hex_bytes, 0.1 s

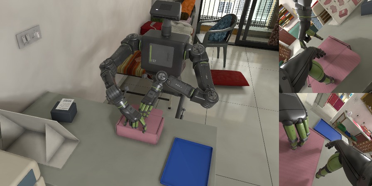R -5 822 927, 2 100 -2, 91 -3 -42, 96, tips 15 -10 124, 23 104 125, 6 104 125, -10 40 66, -21 39 60. L 54 831 1075, -9 100 -2, 56 7 83, 88, tips 15 5 124, 21 -98 125, 4 -98 125, -12 -99 122, -28 -99 105. Base. Camera 1703, 1 55 84, 100 -3 0

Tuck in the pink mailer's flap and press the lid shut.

800800800800800800000800800800800800800800800800800800800800800800800800800800800800158800800800800800800800800800800800800800800800800800800
